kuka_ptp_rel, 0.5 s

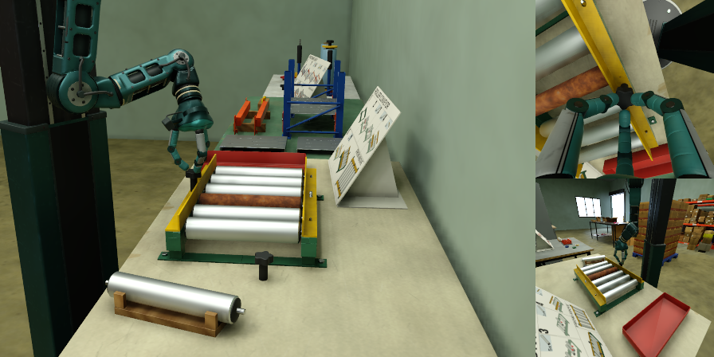R joints -73 -18 124 -42 -106 -95, 199 151 149, 0 0 -100, -91 41 0, 22, tips 0 -19 152, 17 10 151, -17 10 153. Torso joints 845. Base. Camera 1078 -813 551, -53 78 -32, 82 57 1

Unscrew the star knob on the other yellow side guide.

PTP_REL {A1 10.71, A2 -10.06, A3 5.75, A4 20.87, A5 38.06, A6 -51.74}
GRIP(22.2)
